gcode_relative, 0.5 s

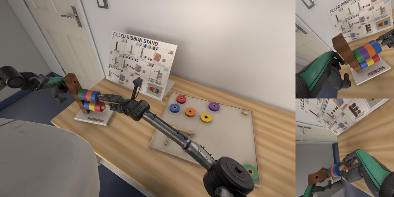R 575 155 141, 0 100 4, 71 3 -70, 13, tips 14 33 123, 23 61 125, 6 61 125, -10 43 56, -22 41 51. L 560 318 137, -1 -18 -98, -100 5 0, 19, tips 17 -23 106, 17 -71 107, 7 -44 74, -10 -40 66, -21 -39 59. Base. Camera 178 -152 601, 67 17 -72, 20 -98 -4

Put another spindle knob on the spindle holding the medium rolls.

T1 G91 G1 X0.3 Y4.3 Z0.4 A0.0 B0.0 C0.0 S0.0
T2 G91 G1 X0.0 Y0.0 Z0.0 A0.0 B0.0 C0.0 S19.0
